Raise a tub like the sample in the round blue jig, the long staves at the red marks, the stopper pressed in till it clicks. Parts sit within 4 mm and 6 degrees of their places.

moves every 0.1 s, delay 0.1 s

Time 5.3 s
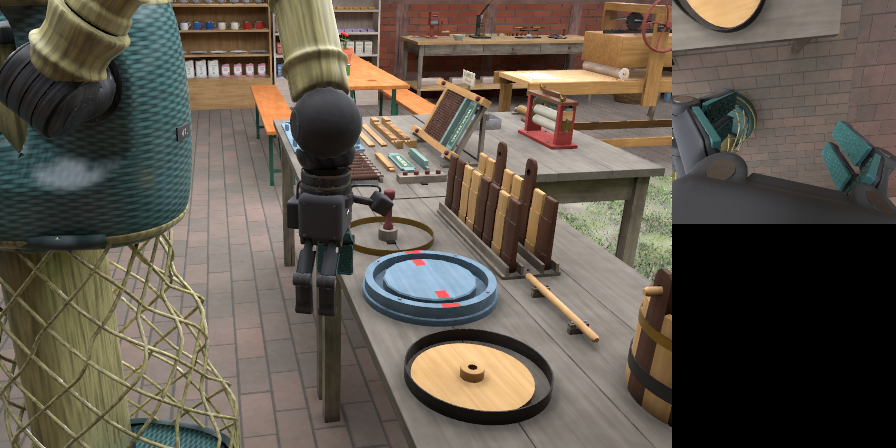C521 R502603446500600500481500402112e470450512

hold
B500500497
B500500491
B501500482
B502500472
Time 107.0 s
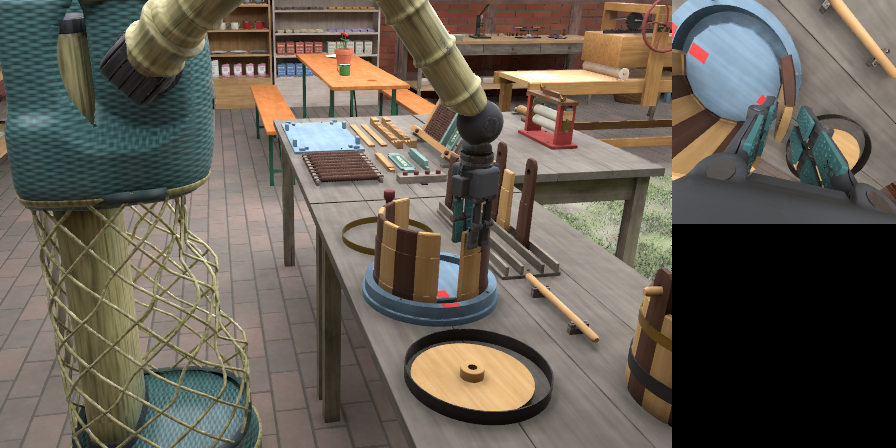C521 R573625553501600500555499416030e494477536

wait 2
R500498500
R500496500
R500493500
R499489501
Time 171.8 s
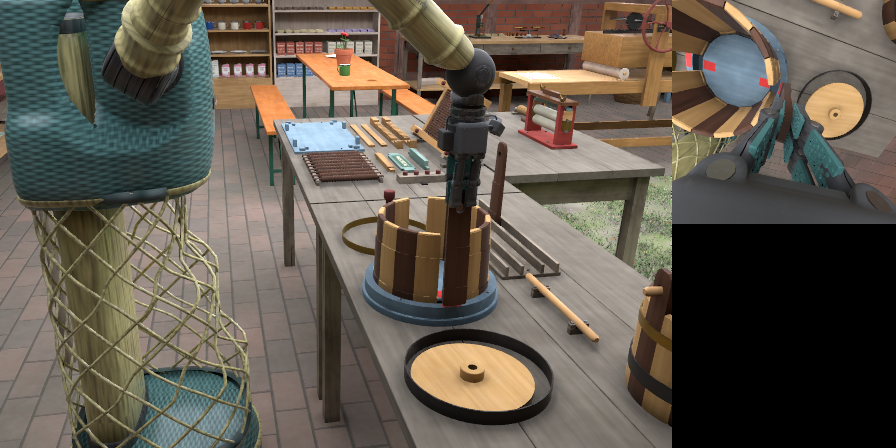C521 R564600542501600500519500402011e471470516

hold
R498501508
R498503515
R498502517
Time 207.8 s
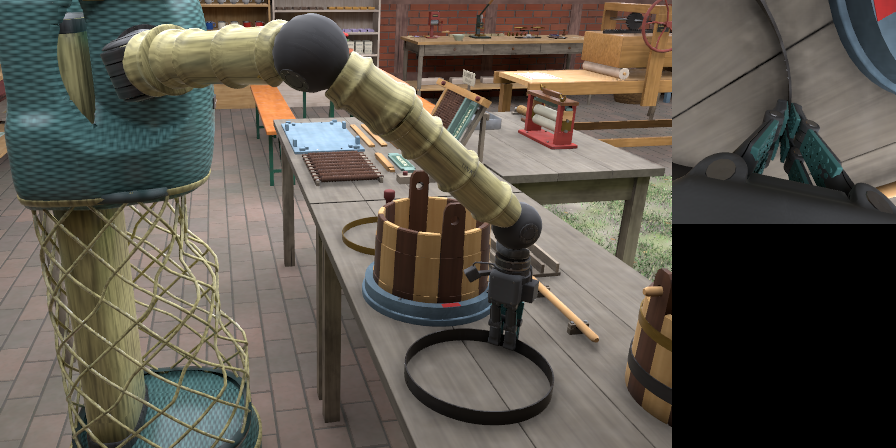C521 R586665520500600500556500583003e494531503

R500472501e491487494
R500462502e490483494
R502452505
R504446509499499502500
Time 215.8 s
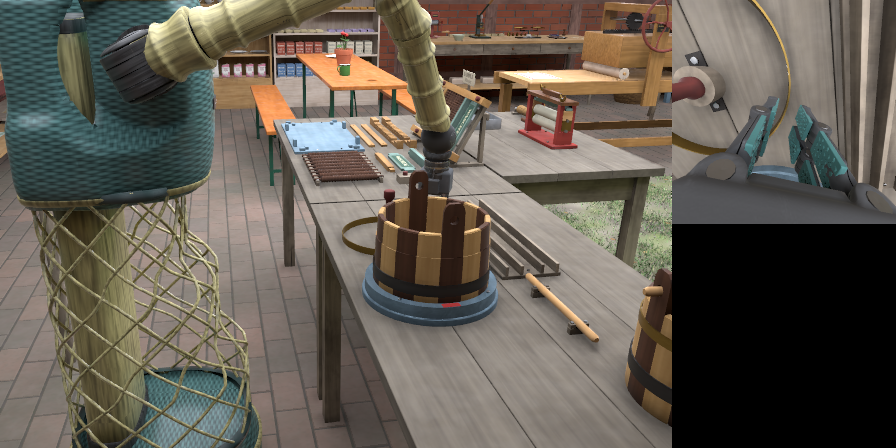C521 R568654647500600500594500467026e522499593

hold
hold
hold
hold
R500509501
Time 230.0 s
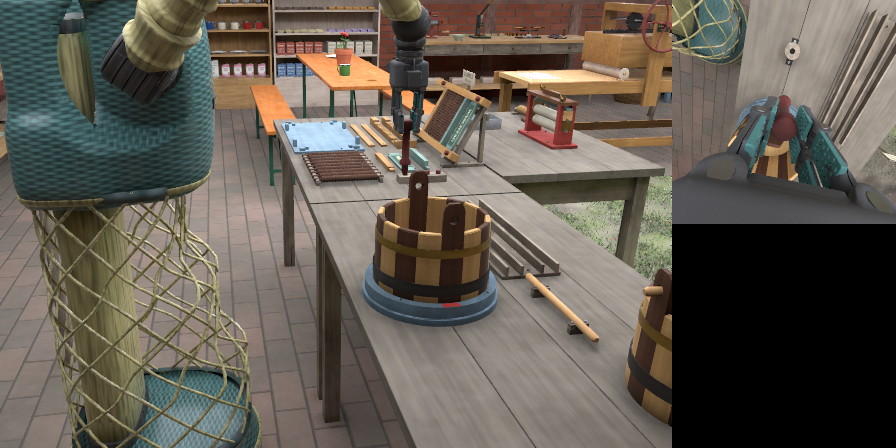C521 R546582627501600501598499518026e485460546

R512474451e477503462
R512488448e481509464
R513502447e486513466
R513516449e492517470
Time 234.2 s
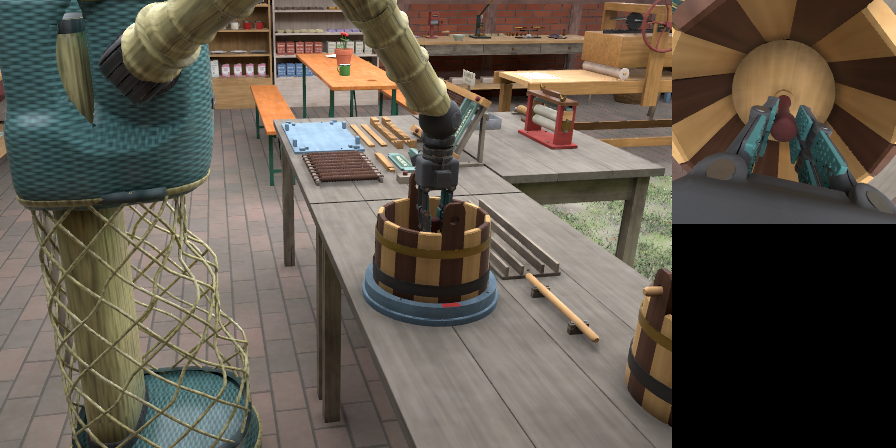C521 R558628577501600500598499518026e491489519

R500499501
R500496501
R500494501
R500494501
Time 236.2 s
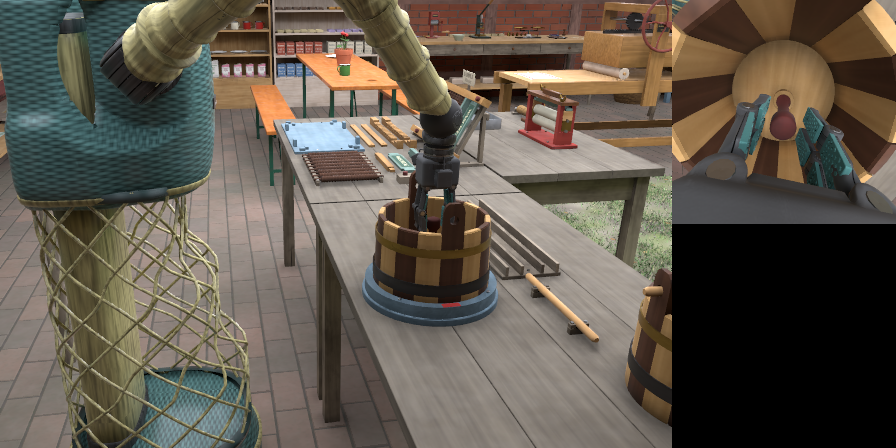C521 R558627577500600500598500518046e491488519

R499484501e493494496
R501481501e492494495
R508479499e493495496
R516479496e496497498
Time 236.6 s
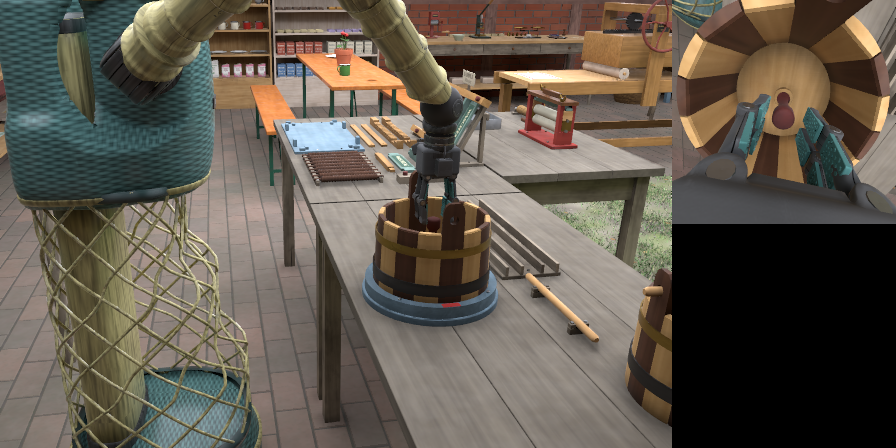C521 R558621577501600500598499518046e487485517

R529484494e503503502
R540491492499500500494e511510505
R548495490
R552496489
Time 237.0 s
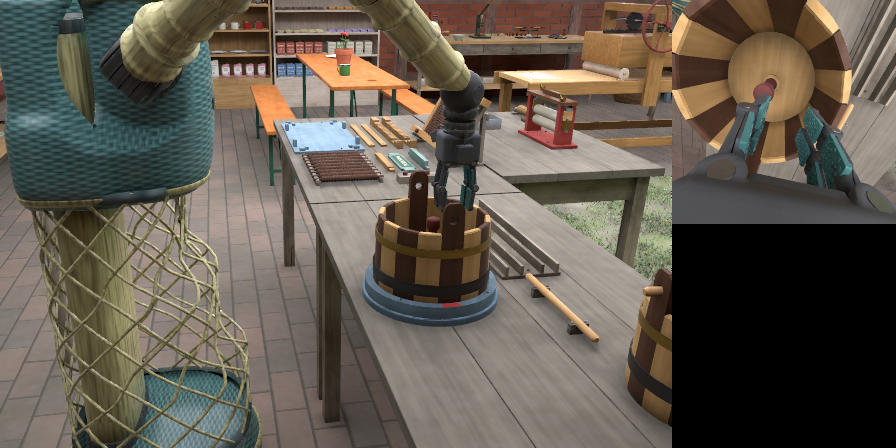C521 R570614574500600500598500518045e489487518

R554498488
R555501488e524524515
R554512489
R549525489500500499500
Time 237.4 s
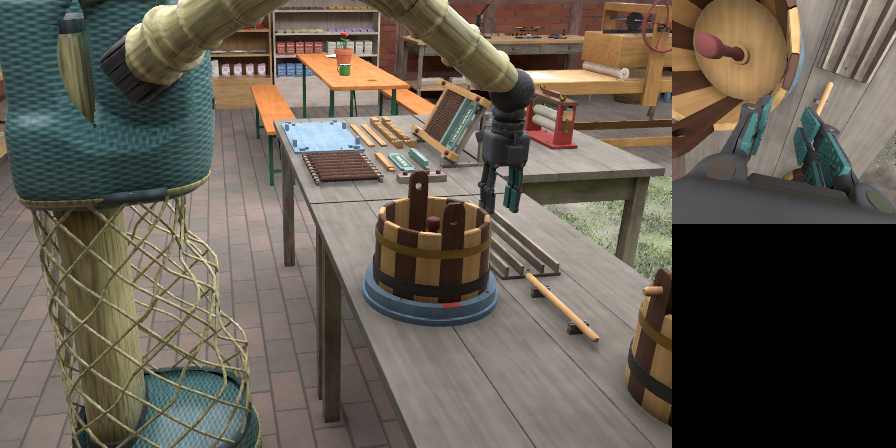C521 R593613569500600500598500518040e499495524

R542538490
R535545492
R528548493
R523547494e518542513
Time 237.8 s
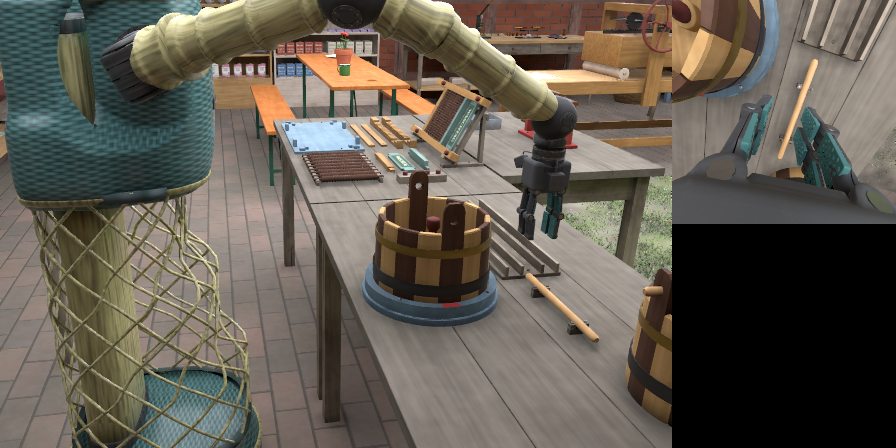C521 R612627564499600500598501518040e511512533

R518543495
R512537497
R506528499
R502519500
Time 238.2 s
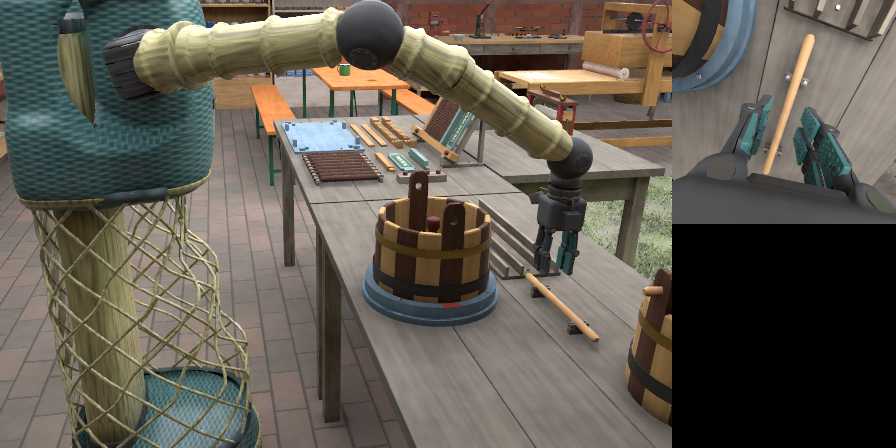C521 R620646561499600500598500518040e518528539

R500511501
R499505501
R500501500
hold
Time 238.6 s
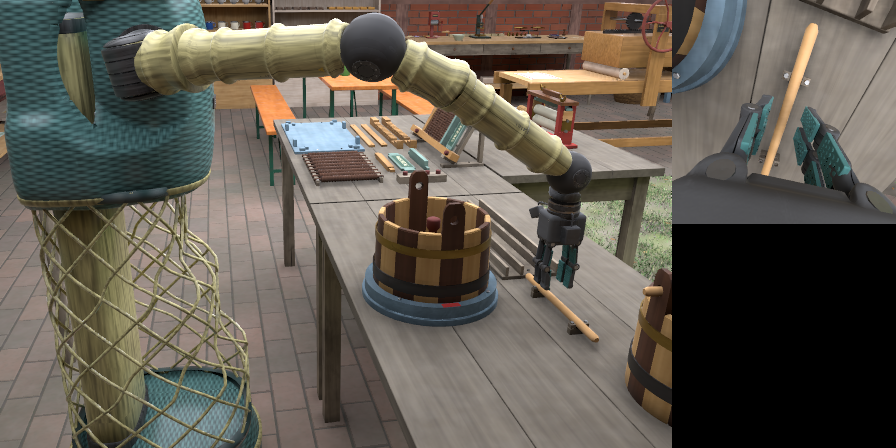C521 R621652561500600500598500518040e519532540

hold
R501509502
R502520502
R502525502
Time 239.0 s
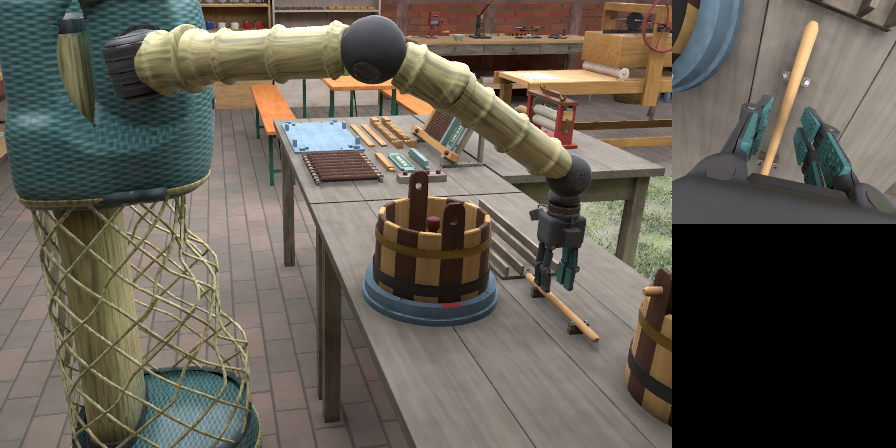C521 R621655561500600500598500518040e520533541

R501522500
R499515500
R499507500
R499503501
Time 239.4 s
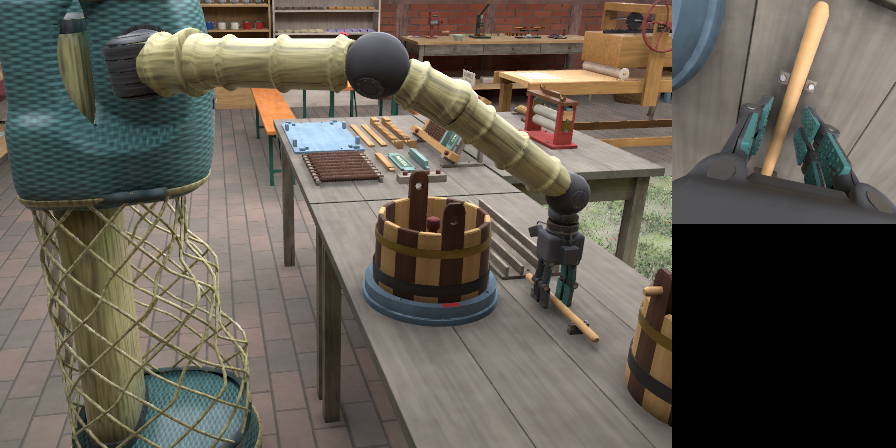C521 R622663561500600500598500518040e522540543

hold
hold
R500499500500499500460
hold
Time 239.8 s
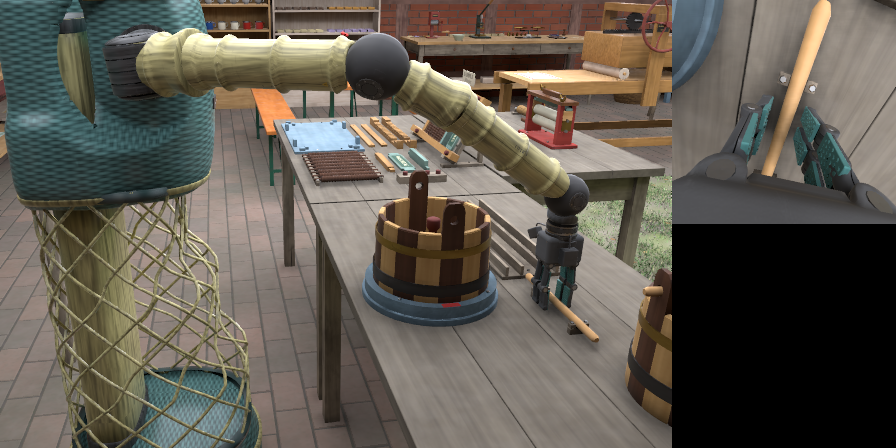C521 R622664561500600500598500519040e522541543

hold
hold
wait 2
R500498501
R500495501
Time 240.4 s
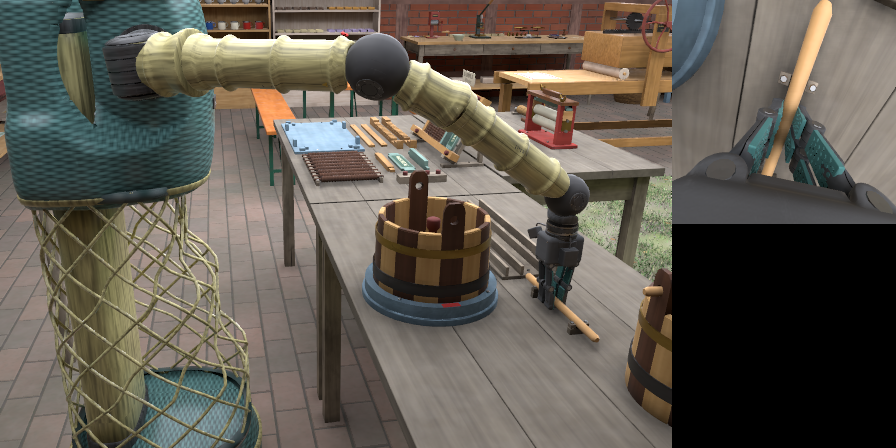C521 R622664561500600500598500519014e522541543

R500489501
R499483500e497491493
R497474501
R494464501
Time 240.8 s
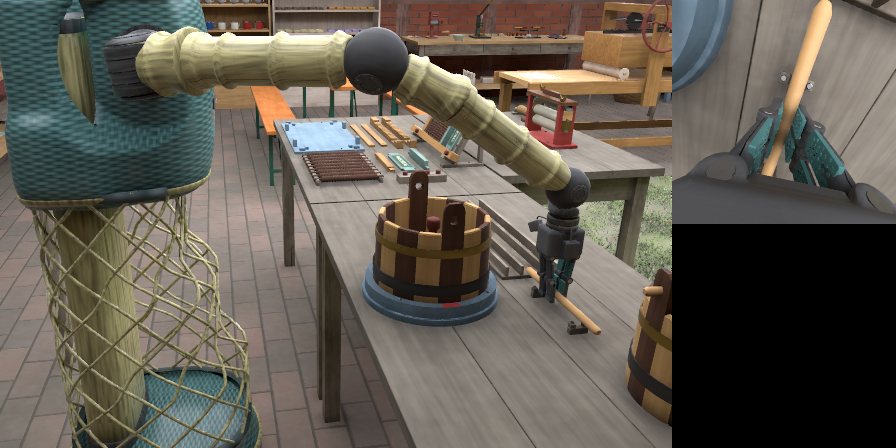C521 R621659561501600500598500519014e521538542

R486456503500499500500
R479450505500498500500
R473446505500498501500
R470445506500497501500e477456478
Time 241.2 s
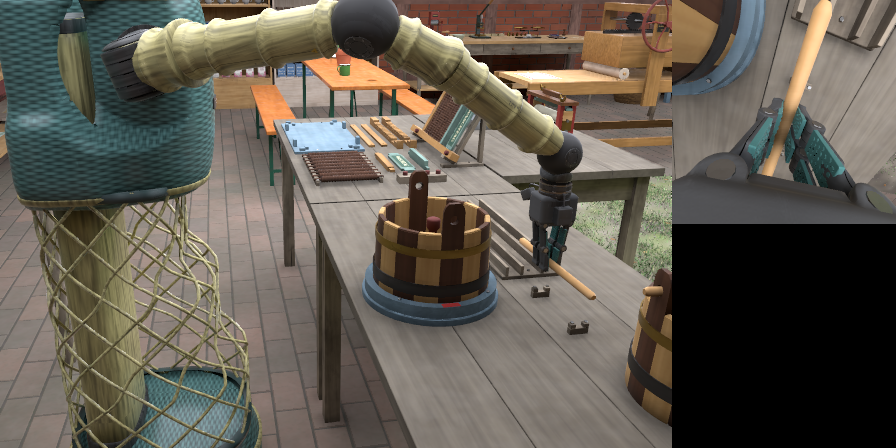C521 R615639563502600500598498521014e516522536

R467448507500497501500
R463451508500497501500
R455461509500497502500
R448472510500496502500e470470477
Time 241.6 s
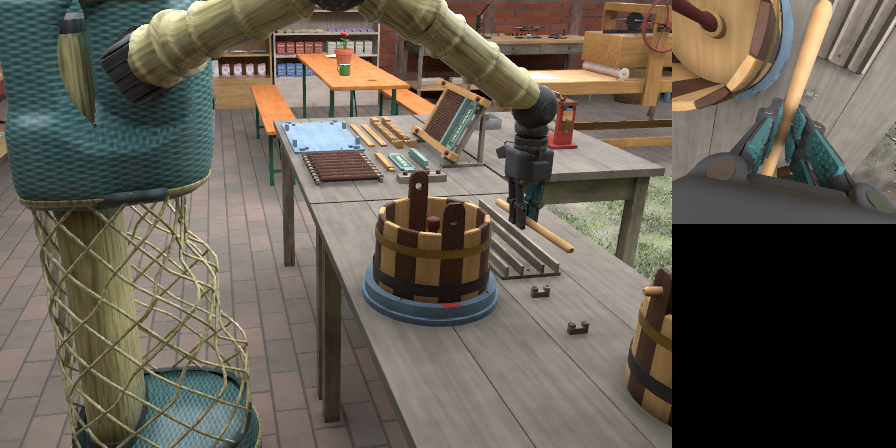C521 R600617566502600500597498525014e504502527

R445486510500496501500e471477477
R446495510500497501500e475481481
R452500509500497501500e480486486
R460500509500497501500e484489489
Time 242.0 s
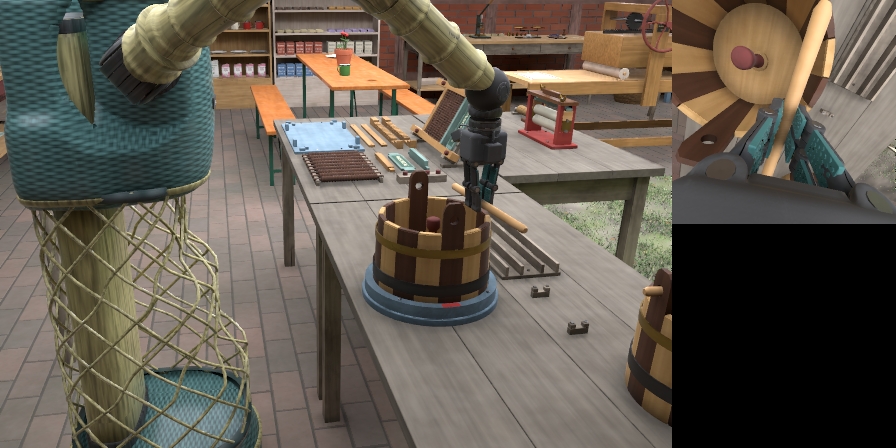C521 R577612571502600500595498530014e491490518

R469501507
R478500505500499501500
R486501502
R494500501500499501500
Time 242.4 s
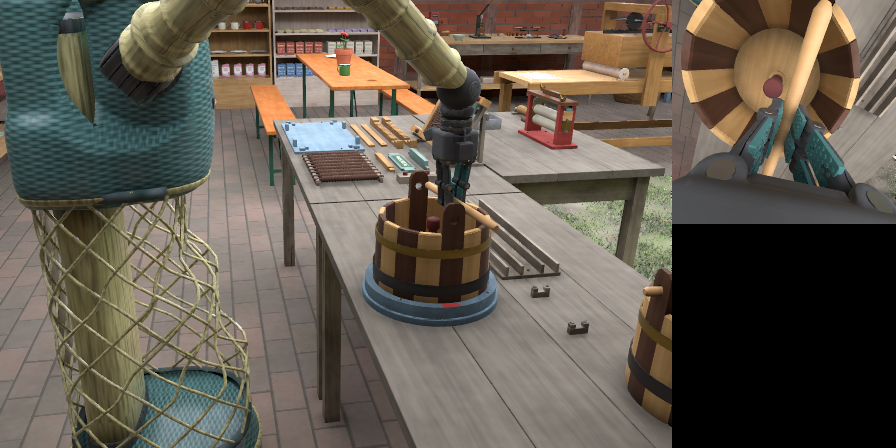C521 R565612573501600500594499533014e485486514

R498500501
hold
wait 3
R499501502
R498502504
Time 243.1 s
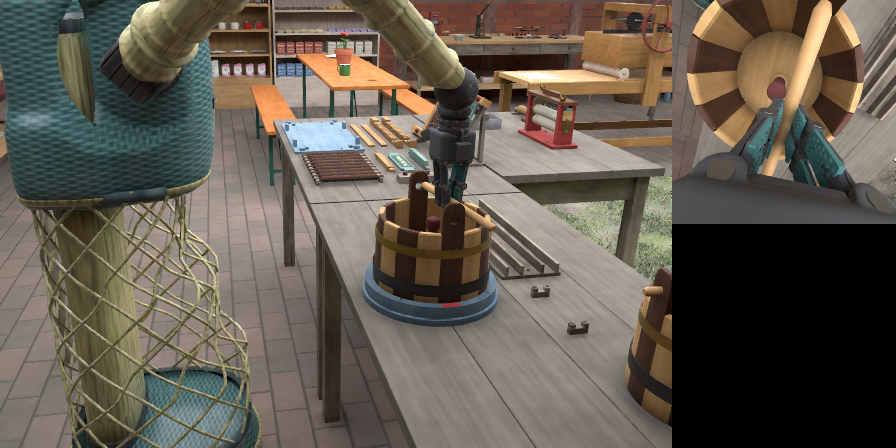C521 R564612573500600500594500534014e485486514

R496503507
R495503509
R495502510
R496500511
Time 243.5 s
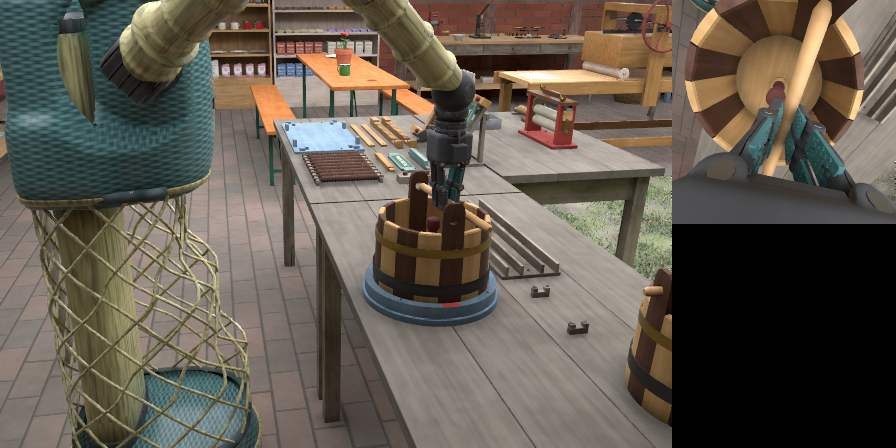C521 R562614576500600500594500534014e486486515

R496499512
R495500513e503499505
R494500515e503499506
R493500517e504497508
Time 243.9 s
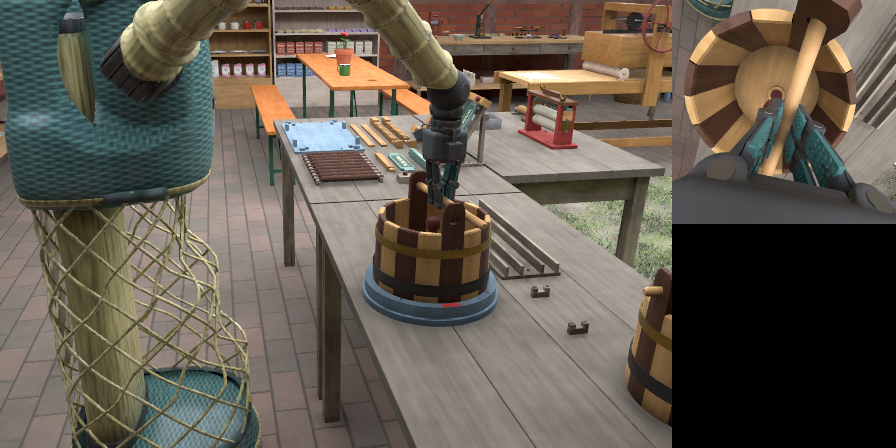C521 R561614581500600500594500534014e487485518

R492499520
R492499522
R492499522
R492500521500502500500
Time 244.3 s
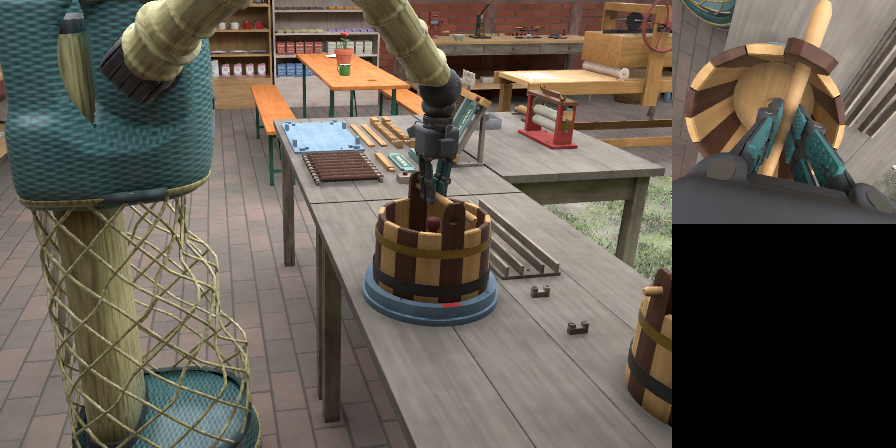C521 R558614589500600500594500534014e490482523

R492500513500507500500
R493500506500511500500
R495499502501510500500e498497501
R497499500500507500500e499499499
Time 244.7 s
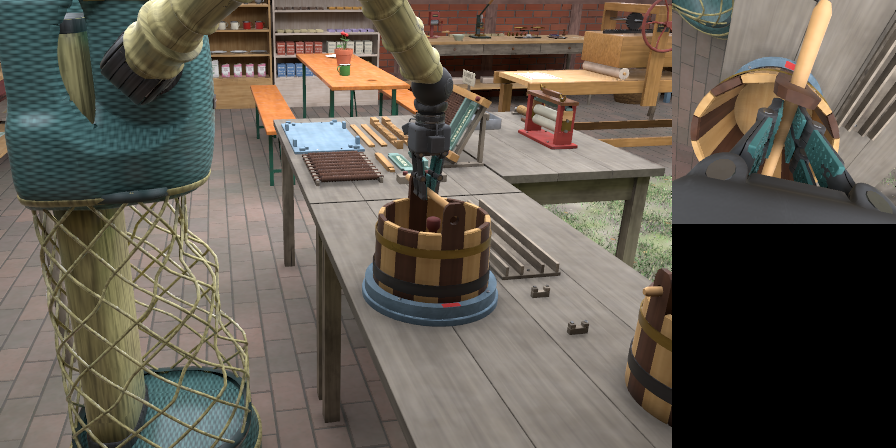C521 R555614595501600499597500525014e491479528

hold
hold
hold
hold
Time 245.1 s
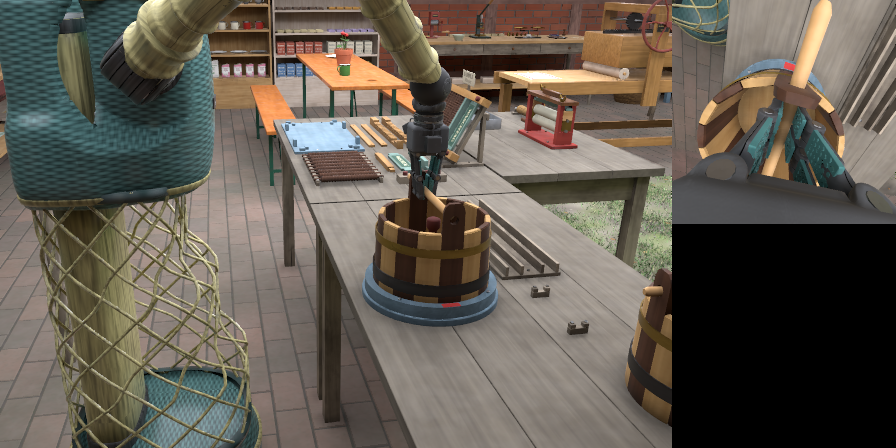C521 R554614595500600500598500519014e491479528

hold
R501500499
R502501497
R502500494
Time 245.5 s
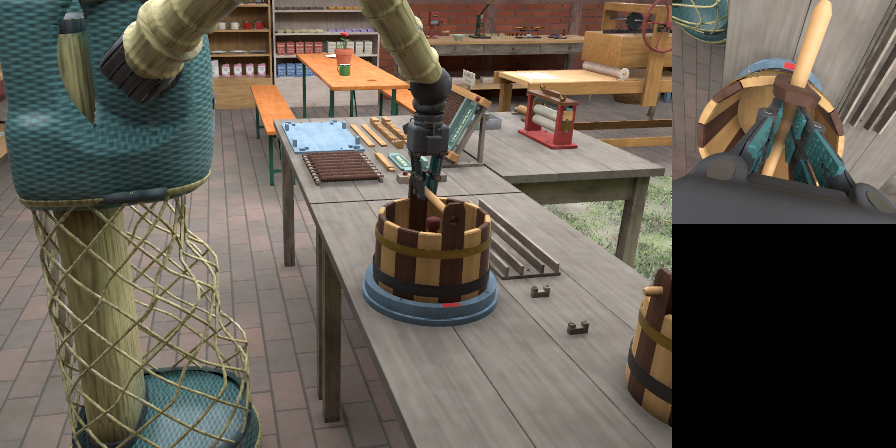C521 R554614595500600500598500519014e491479528

R502500491
R502499489
R502499488
R502499487
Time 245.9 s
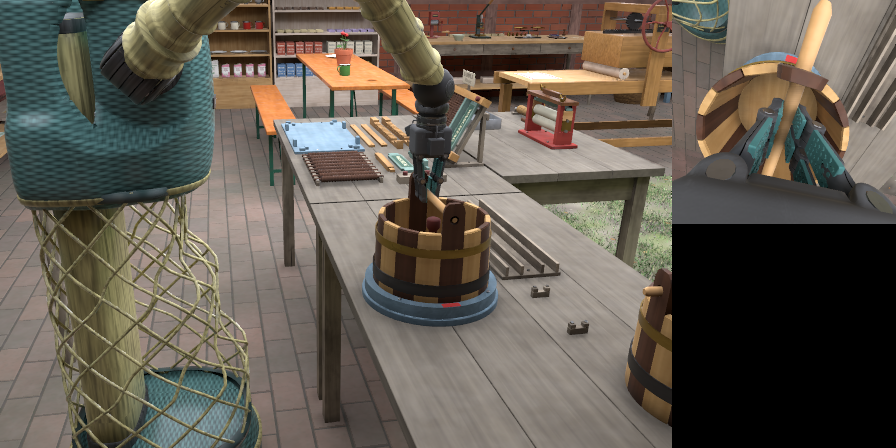C521 R555614591500600500598500519014e490480525

R502500487
R502500489
R502500492
hold
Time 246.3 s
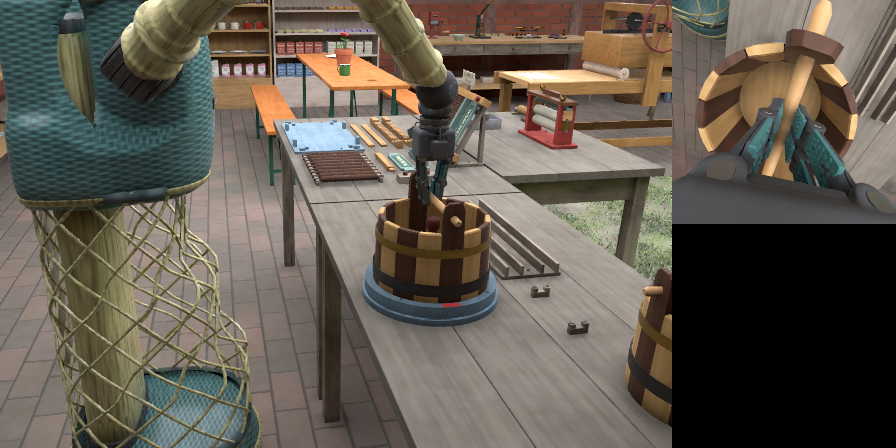C521 R556614585500600500598500519014e488481522

hold
R499499501
hold
hold
hold
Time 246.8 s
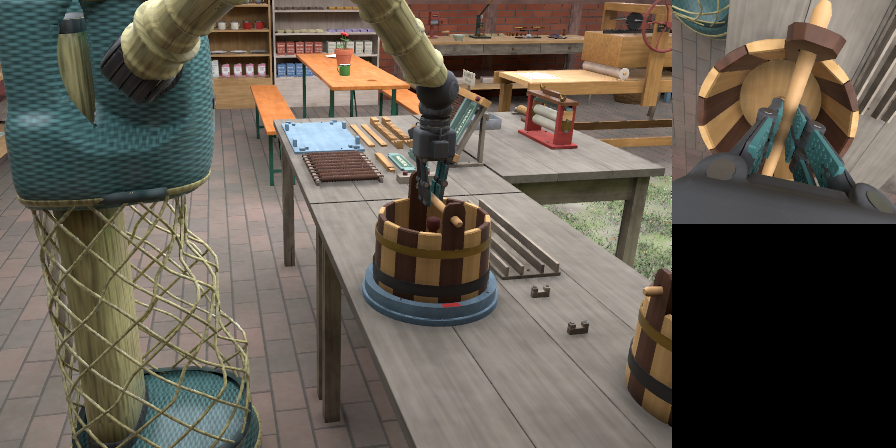C521 R556614585501600500598500519014e487481522

R500500501500500500522
hold
hold
hold
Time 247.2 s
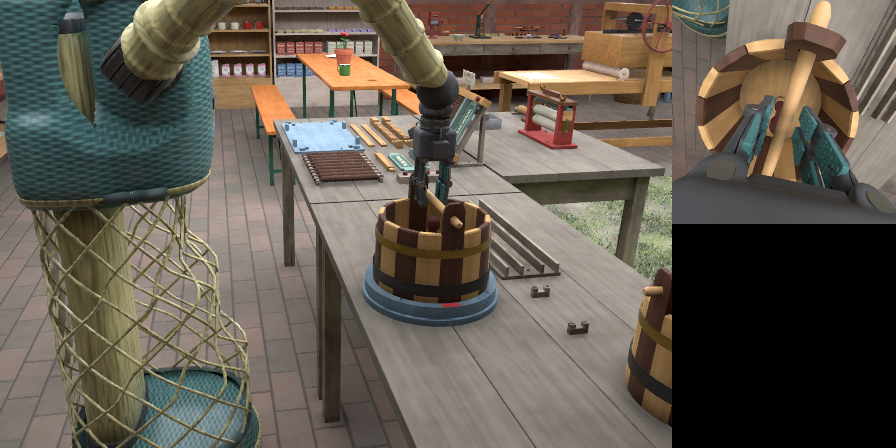C521 R556614585500600500598500519037e487481522

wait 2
R500498500
R500494500
R499487501e493497495
R499478501500500500540e489494493
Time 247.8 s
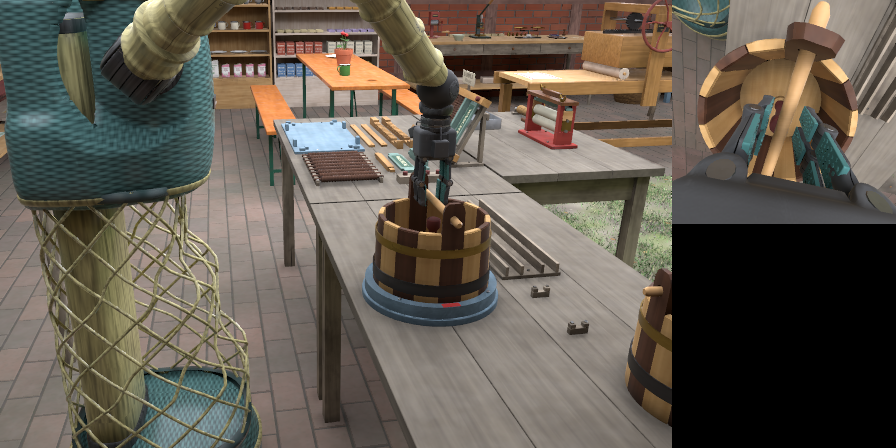C521 R556613585500600500598500519036e487480521

R500466500500500500540e485489493
R500457500500500500540e481485493
R500454501500500500540e480484493
R500455501500500500518e482486495
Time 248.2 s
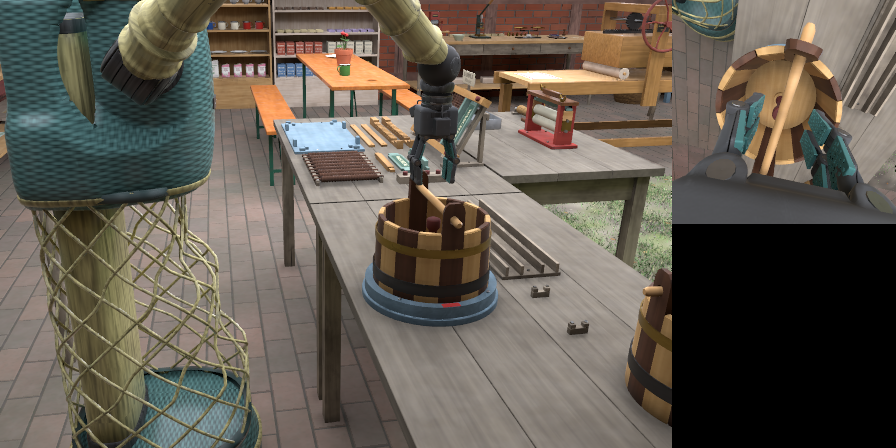C521 R556600584501600500598499519072e480476518

R500463501e486489496
R500474501
R500485500
R500493500
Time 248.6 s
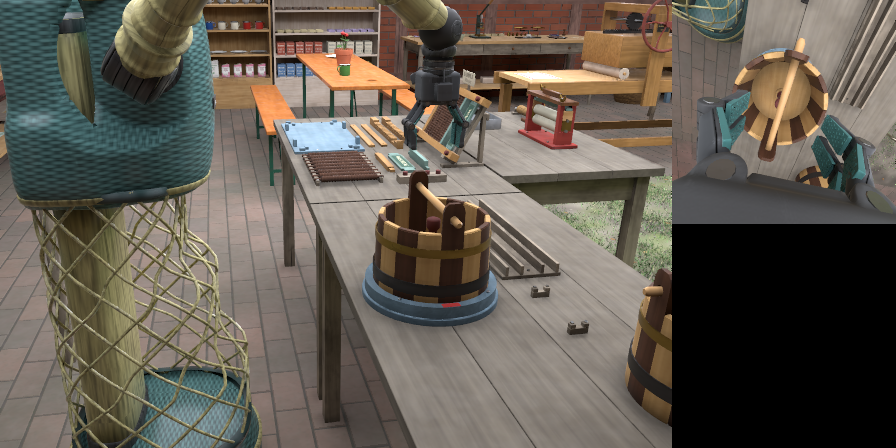C521 R556584585501600500598499519090e474471516

R500498501
hold
hold
hold
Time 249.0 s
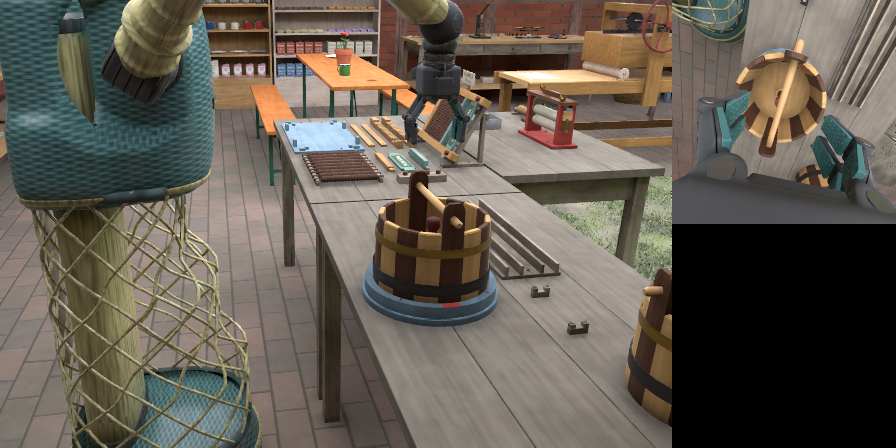C521 R556582585501600500598499519090e473470516

hold
hold
hold
hold
